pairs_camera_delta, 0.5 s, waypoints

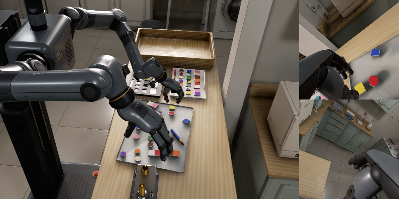R -6 109 787, -2 77 63, 91 27 -31, 96, tips 17 -13 122, 29 106 123, 6 107 125, -18 107 121. L 118 3 1525, 2 77 64, -100 0 4, 36, tips 16 -21 124, 26 -73 125, 6 -73 124, -13 -40 66. Base. Camera 1033, 2 -77 -63

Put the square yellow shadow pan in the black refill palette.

R: position x=-1 y=-1 z=+0 thumb thumb_x=+0 thumb_y=+0 thumb_z=+0 | L: position x=-1 y=+14 z=+12 rotation rx=-0.1 ry=+0.2 rz=-0.2 grip=+1 thumb thumb_x=+0 thumb_y=+0 thumb_z=+0 index index_x=+0 index_y=+0 index_z=+0 ring ring_x=+0 ring_y=+0 ring_z=-1 | base forward=+0 left=+0 turn_left=+0.0
